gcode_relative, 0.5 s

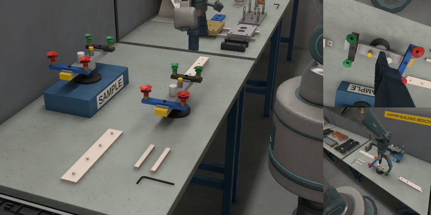R 450 -48 234, 1 1 -100, 2 100 1, 90. Base. Camera 52 1275 744, 32 -82 -47, -93 -35 -1

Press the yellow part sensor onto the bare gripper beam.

M2
